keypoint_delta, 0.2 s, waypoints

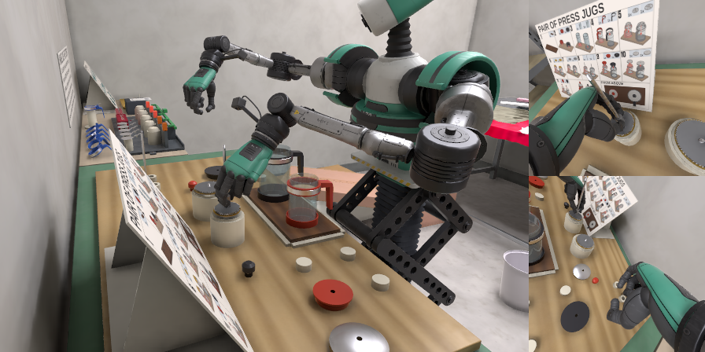R -177 242 1133, 1 100 0, -45 0 -89, 11, tips 17 28 106, 17 66 108, 7 43 74, -10 40 66, -22 39 60. L -75 343 759, -27 95 17, 51 0 86, 7, tips 15 -37 123, 23 -59 125, 7 -59 125, -10 -43 56, -22 -42 51. Base. Camera 466, 0 36 93, 100 -1 0

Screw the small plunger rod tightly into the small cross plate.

R500500500497500496502500504i500501500m500500500r500500500l500500500 L504505513482500472502500481t501482493i499509497m499511495r500500500l500500500
